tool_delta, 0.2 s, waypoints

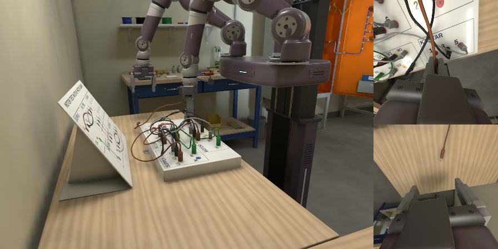R -226 216 1257, -9 99 9, -93 -5 -36, 94. L 11 285 1047, 1 100 0, 19 0 98, 12. Base. Camera 1210, -1 31 95, 100 3 0

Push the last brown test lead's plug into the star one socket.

R480510541504511500500 L501500501500500500488 B500500500
